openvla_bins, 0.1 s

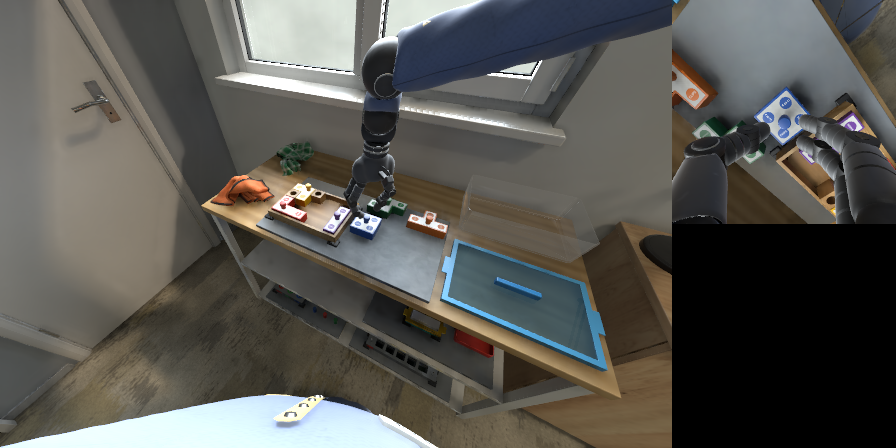R 96 -49 668, 1 70 72, -96 21 -20, 36, tips 0 -30 176, 15 29 178, -15 28 178. Camera 545, 0 -70 -71

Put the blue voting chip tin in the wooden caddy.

129 130 130 128 128 128 45 128 130 128 128 126 128 128 126 128
